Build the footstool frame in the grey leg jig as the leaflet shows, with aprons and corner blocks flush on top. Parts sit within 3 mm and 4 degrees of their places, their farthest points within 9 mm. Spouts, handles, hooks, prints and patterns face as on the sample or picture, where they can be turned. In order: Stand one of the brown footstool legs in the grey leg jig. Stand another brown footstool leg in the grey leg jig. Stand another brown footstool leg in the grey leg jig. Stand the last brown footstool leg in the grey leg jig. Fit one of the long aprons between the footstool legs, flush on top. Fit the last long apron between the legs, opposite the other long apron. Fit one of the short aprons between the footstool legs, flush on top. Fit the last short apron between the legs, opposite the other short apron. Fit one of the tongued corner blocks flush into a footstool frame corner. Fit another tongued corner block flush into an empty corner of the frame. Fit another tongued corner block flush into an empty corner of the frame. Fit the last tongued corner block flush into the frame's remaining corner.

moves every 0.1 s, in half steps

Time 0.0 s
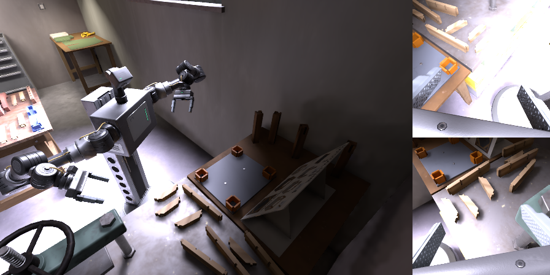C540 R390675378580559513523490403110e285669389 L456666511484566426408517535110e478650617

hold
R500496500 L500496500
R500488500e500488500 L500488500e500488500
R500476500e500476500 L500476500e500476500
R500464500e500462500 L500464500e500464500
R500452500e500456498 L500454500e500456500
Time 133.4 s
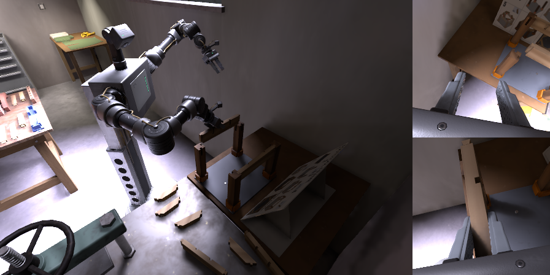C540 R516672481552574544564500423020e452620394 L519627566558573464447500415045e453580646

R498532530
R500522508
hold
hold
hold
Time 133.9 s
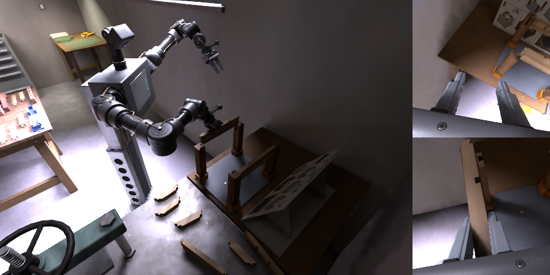C540 R516676483552573544564500424020e454624396 L518626566558573464447500415045e453580646

hold
hold
hold
R498502500500498498500
R496506500
R496510502
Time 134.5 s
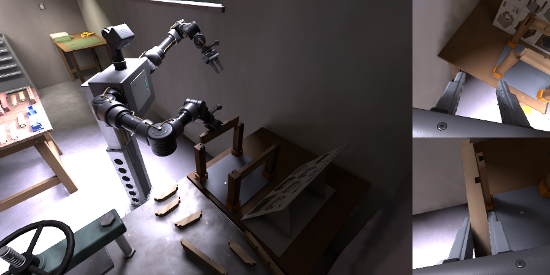C540 R515676483552573544565499424020e454624396 L518626566558573464447500415045e453580646

R498512500
R498512500
R498512500
R498512500
R498516498
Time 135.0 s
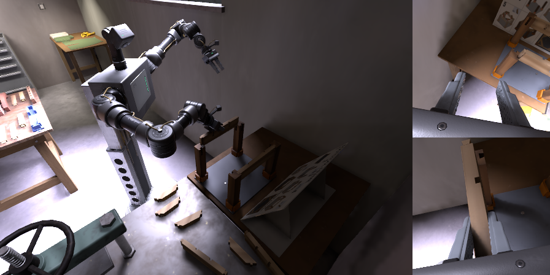C540 R515678484553572545565499424020e454626396 L518626566558573464447500415045e453580646

R496520496498500504500
R496522494
R494526494
R494530494
R494528494
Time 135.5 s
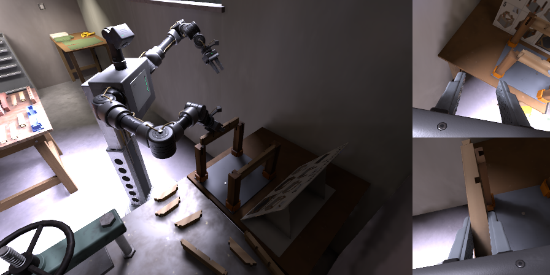C540 R516680484553572545565499424020e454628396 L518627566558573464447500415045e453580646

R492530494e502500504
Re502498504
hold
hold
R492518492
R490522491496498506500
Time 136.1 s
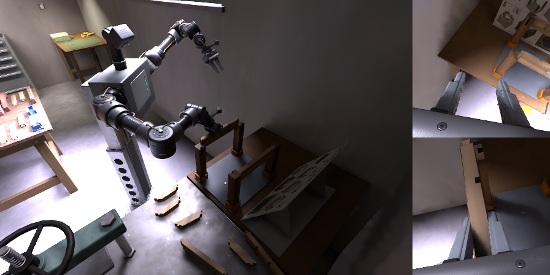C540 R516681484553572545565499424020e454627396 L518626566558573464447500415045e453580646

R489526489
R489530489496498506500
R491532489
R490532491496500506500
R492532492
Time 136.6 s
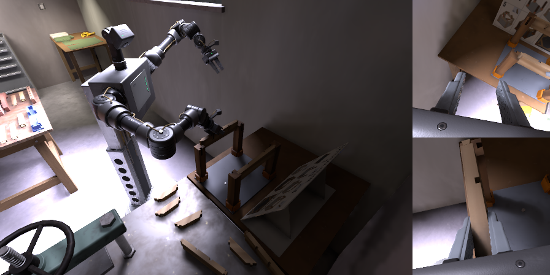C540 R515684483552573544565499424020e454628396 L518626566558573464447500415045e453580646

R492532494
R492532494
R494526496
R496526496
R496524496
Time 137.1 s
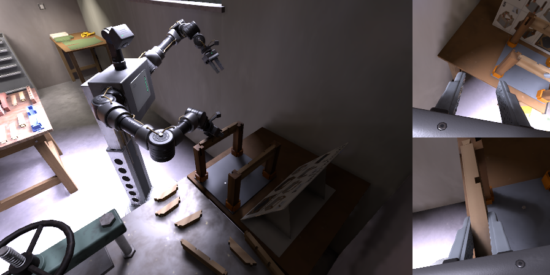C540 R514688482552573544565499424020e453631395 L518626566558573464447500415045e453580646

R498528498
R498532498
R494532496
R490532491
R490536491
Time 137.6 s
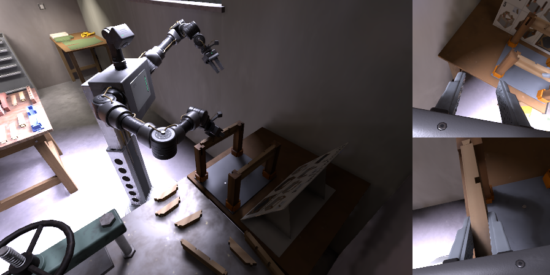C540 R515689484551575542565499424020e454631397 L518626566558573464447500415045e453580646

R492542492
R494546494
R504502496
hold
hold
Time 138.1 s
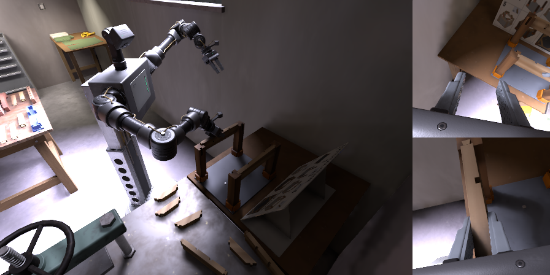C540 R516689483550575543565500424020e454631397 L519627566558573464447500415045e453580646

hold
R498502502
L498500504
hold
hold
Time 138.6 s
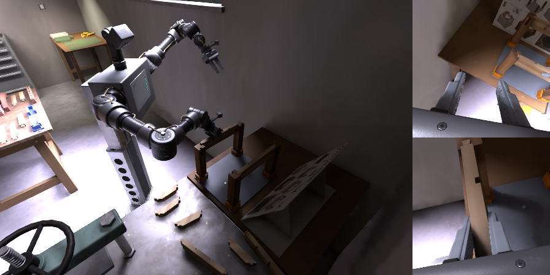C540 R516689483551575543565499424020e454631397 L518626566558573464447500415045e453580646

hold
R500504500500500500513
R500502500 L500500498
hold
hold
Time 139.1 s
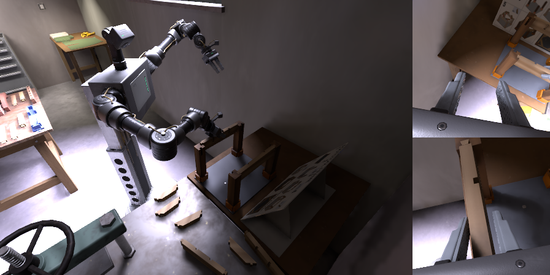C540 R516689483551575543565500424033e454631397 L518626566558573464447500415045e453580646

L500500500
hold
hold
R500500500
hold
hold
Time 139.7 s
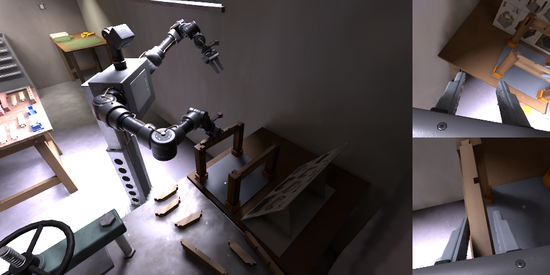C540 R516689483551575543565500424033e454631397 L518626566558573464447500415045e453580646

R500482500
R498464500
R494444498
R490440493498500500467
R479460485
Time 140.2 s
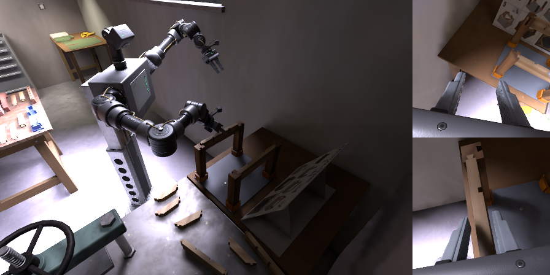C540 R515679482551575542565499424025e454625397 L518626566558573464447500415045e453580646

R469490478
R475514481
R487520489
R496516498
hold
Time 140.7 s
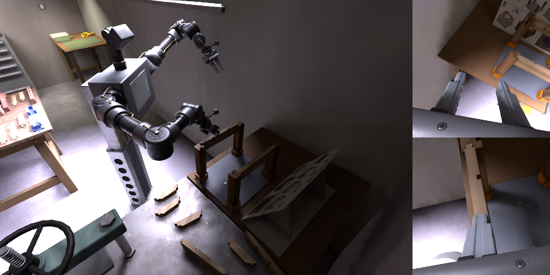C540 R510681479551575542565499424000e451626393 L518626566558573464447500415045e453580646

hold
hold
hold
R500502498502500500500
R500506498
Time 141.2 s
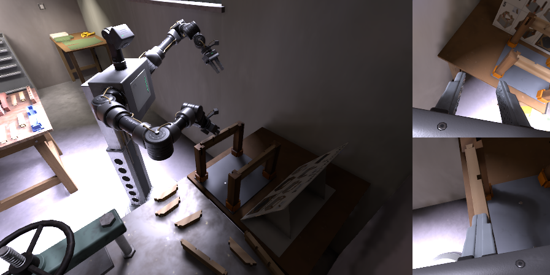C540 R510681479551575543565500424000e451626393 L518626566558573464447500415045e453580646

R500510498
R498514498500500502500
R496518496498500504500
R496522496
R494526494496498506500
R492532494
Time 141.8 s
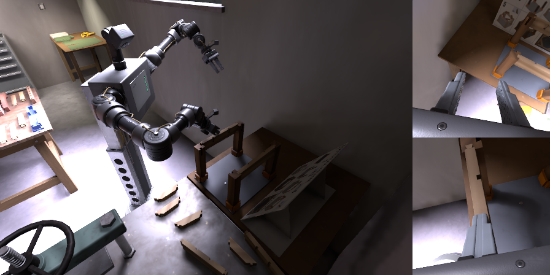C540 R510681479551575543565500424000e451627392 L518626566558573464447500415045e453580646

R490536491494500508500
R490540491494500508500
R491544489
R491548489493498510500
R489554489
